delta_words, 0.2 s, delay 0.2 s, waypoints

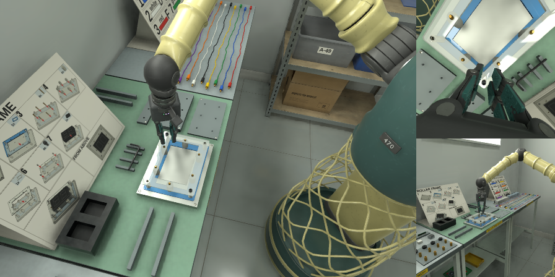R -86 643 534, 0 100 0, -97 0 -25, 21. Base. Camera 1568, 5 77 63, 100 -6 0

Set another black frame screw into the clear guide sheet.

R up 1 close 1 B500500500
